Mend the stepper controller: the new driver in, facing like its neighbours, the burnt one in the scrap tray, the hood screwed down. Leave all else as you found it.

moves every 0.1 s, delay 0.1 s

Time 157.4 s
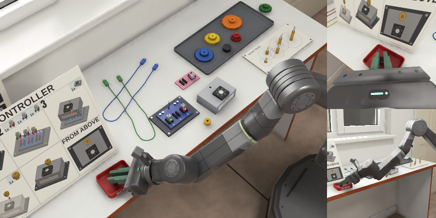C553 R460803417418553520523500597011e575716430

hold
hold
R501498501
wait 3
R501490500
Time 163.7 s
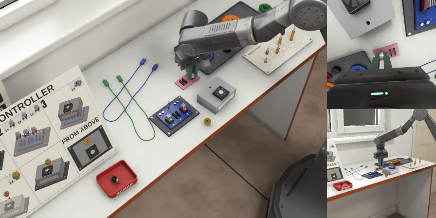C553 R522804514502600502412503452011e590694478

R500462498503465505500
R499465493504457505500
R497477488505456502500
R495488484505456500500
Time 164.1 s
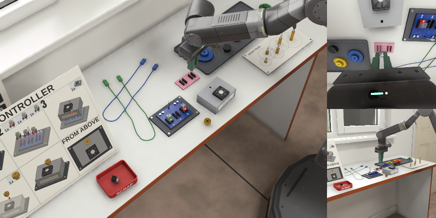C553 R522791512494600505441501419011e598687475

R494494481504456499500
R494497480504456498500
R494498478505456498500
R494499478505456498500
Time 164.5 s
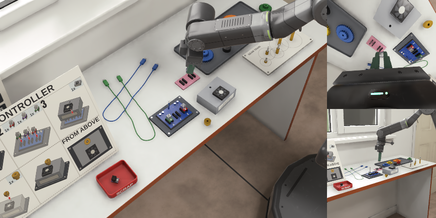C553 R519787505491599507503507400011e600685470

R493499478505455498500
R493500479505455498500
R493500478505456498500
R494499478506456498500
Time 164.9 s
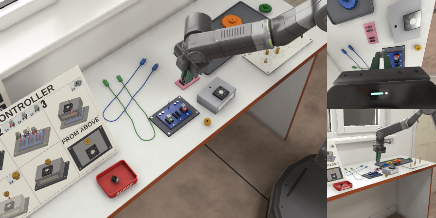C553 R516788495489599508565513425011e599685466

R494499478506456498500
R493499478506456497500
R493499478506456497500
R493499478506456498500
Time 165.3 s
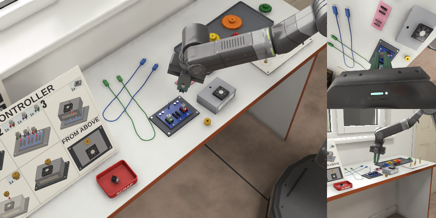C553 R512788485488599509597514483011e599685461

R494500479506456498500
R495506481506459497500
R496515484505464495500
R498524490503475494500
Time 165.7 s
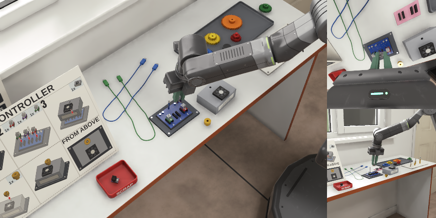C553 R509789476486598510588508546011e597686457

R500527497502487495500
R501517500501495497500
hold
hold
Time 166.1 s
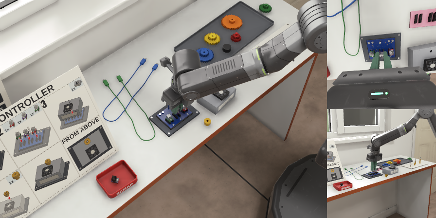C553 R508799474491599510574500567011e591691455

hold
R501500501
hold
R501499500
hold
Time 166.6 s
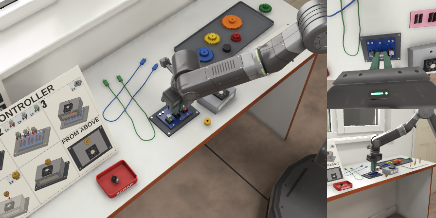C553 R508799474491599510574500567011e591692456

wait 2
R501502500
R502505500
R503504499
R503501498
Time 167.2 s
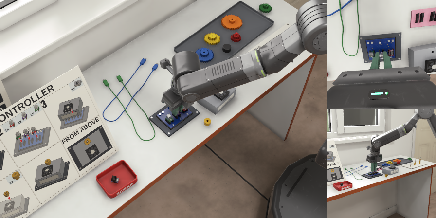C553 R508800473491599510574500567011e591692455

R502502500498500498500
R502503500495499495500
R501505501493499493500
R501507501493500493500
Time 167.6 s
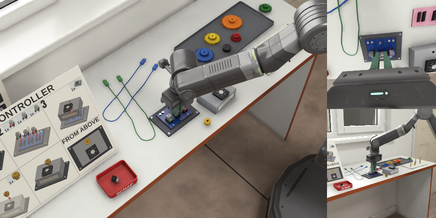C553 R508800473495600505574500567011e590693456

R501506501495500496500
hold
hold
R501508500500500499506
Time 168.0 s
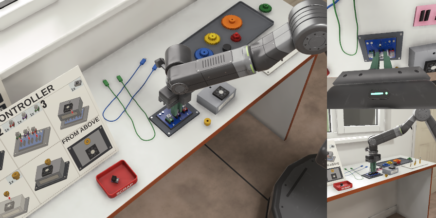C553 R508801474499600500574501567011e587695458

R501511500
hold
R501507500
hold
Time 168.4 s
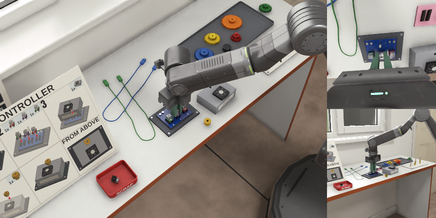C553 R508802474500600500574500567011e586696458

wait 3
R501502500
R501498500
R501497500
hold
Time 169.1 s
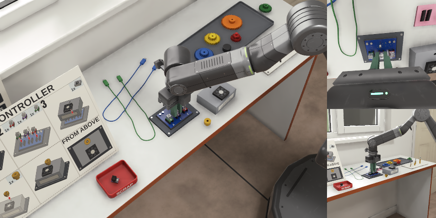C553 R508802474501600500574500567011e586696458

hold
R501498500500500501490
R501499500500500501511
R501500500
hold
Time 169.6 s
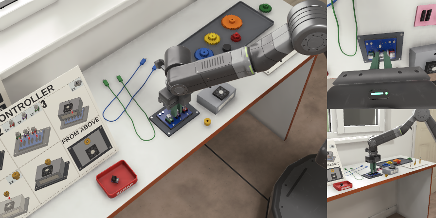C553 R508802474500600500574500567011e586696458

hold
hold
hold
R501490500
R502480500502501500536
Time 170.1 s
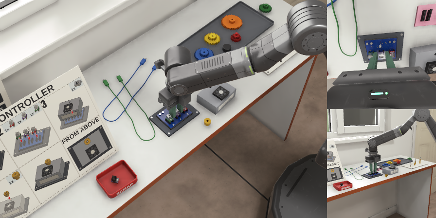C553 R508802474500600500574500567022e586696458

R508470503514502503500
R515465507526503507500
R521473509533502509500
R523487512536500510500
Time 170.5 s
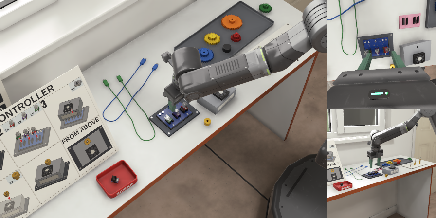C553 R512790476494597525577488563058e594689454

R524495513534497511500
R526498513529493512500
R527499513522490514500
R527499513516488515500
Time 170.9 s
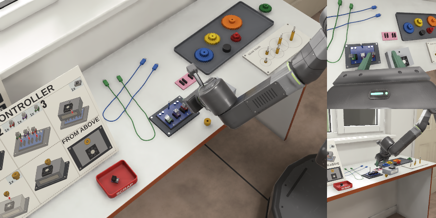C553 R523788481476573565576473559058e602684447

R527499514509488515500
R526500513503489514500
R525500513497490514500
R524502512493492513500
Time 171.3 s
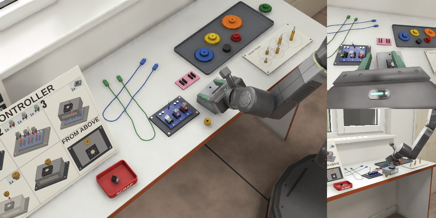C553 R534788487451557566571482568058e610679453

R523506511491495510500
R520508510492497506500
R512505507495498503500
hold
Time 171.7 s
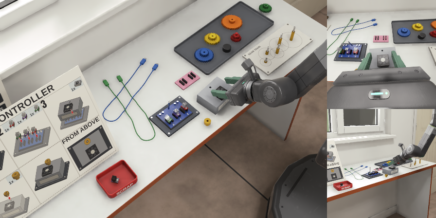C553 R543791491440557555567499574058e616675464

R501500500
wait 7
R500499500
hold
R500500500
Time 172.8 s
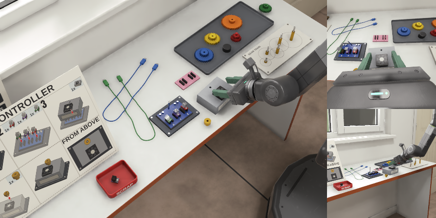C553 R543791492439557555567500575058e617675465

hold
hold
R498505502
R495512504
R495514504
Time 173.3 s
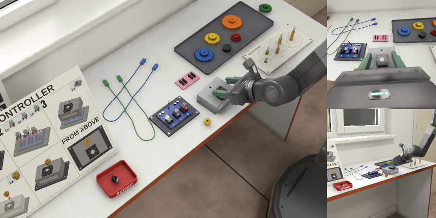C553 R543792492439557555567500575058e616675465

R497512503
R499506502
hold
hold
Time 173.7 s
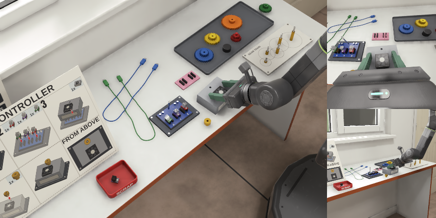C553 R541797493439557555567500575058e610679467

R501500500500500500460
R501500500500500500460
R501499500500500500460
R501499500
hold
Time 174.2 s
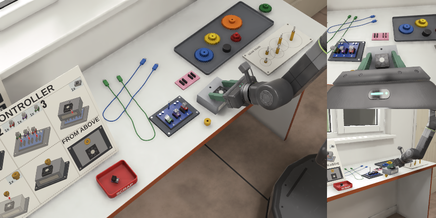C553 R541797493439557555567500575054e610679467

R501500500500500500460
R501500500500500500490
R501500500500500500490
R501500500500500500490
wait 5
R501500500500500500515
hold
hold
hold
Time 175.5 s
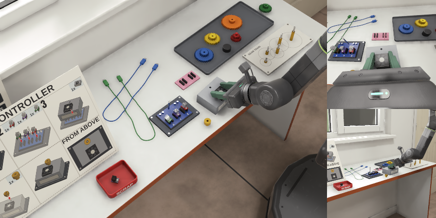C553 R541797493439557555567500574039e610679467

R500499500
hold
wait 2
R501490500
R500482500
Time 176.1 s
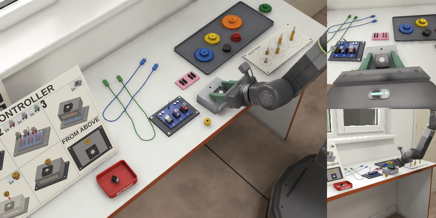C553 R541797493439558555567500574054e610679467

R494479498503502496500
R488481495505505491500
R486487492504506488500
R488493493500506487468
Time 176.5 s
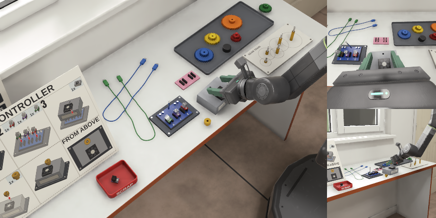C553 R538789492445559559569493572054e615676462

R488498494495507486500
R488499493491507487500
R487500492486506488500
R486500492482505490500
